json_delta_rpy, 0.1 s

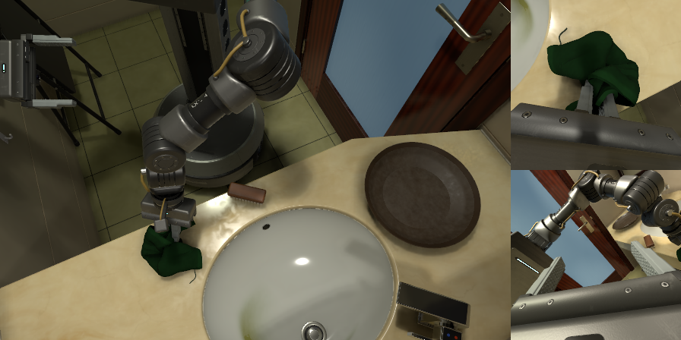R 465 -19 1109, -26 96 -7, 89 21 -40, 110. L 683 205 830, 47 1 -88, 2 -100 0, 11. Camera 826 455 1656, -40 -11 -91, -23 97 -1

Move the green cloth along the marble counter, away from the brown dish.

{"left": {"position": {"x": -0.9, "y": -0.4, "z": -0.1}, "grip": 0.46}}
